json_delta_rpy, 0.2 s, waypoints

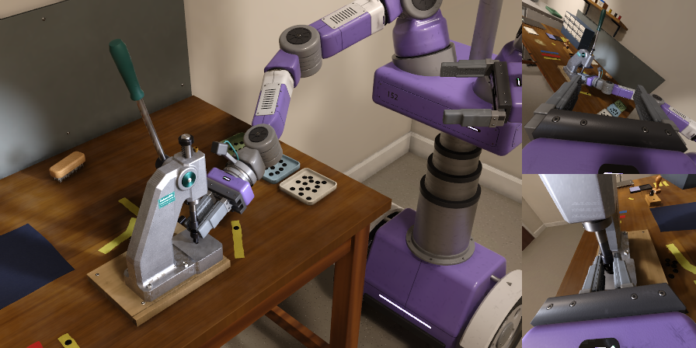R 793 -101 86, 93 13 -34, 14 -99 0, 20. L 462 199 361, 61 -79 -7, -72 -58 37, 94. Camera 1369 690 887, -56 -60 -57, -72 69 -2

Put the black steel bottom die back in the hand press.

{"right": {"position": {"x": 0.4, "y": -0.1, "z": -0.4}, "grip": 0.00}, "left": {"position": {"x": -0.1, "y": -0.2, "z": 0.0}}}
